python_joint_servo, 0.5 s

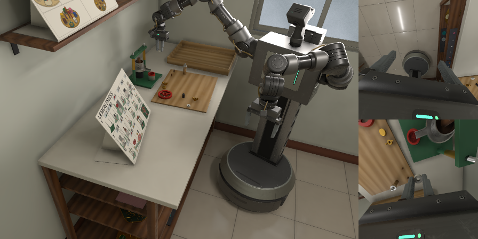R joints -9 137 -57 86 -22 50 -96, 244 -768 192, 0 0 -100, 22 -97 0, 21. L joints 126 0 -128 66 -71 48 152, 607 102 234, 0 0 -100, 0 -100 0, 110. Torso joints 627. Base. Camera 1576 373 1001, -64 -46 -62, -61 79 5
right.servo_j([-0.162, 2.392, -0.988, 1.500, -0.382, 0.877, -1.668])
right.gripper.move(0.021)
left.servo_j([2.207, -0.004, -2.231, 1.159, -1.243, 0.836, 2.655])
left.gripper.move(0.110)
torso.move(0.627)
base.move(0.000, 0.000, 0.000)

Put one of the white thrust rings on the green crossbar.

right.servo_j([-0.445, 2.288, -0.906, 0.894, -0.320, 1.304, -1.692])
right.gripper.move(0.000)
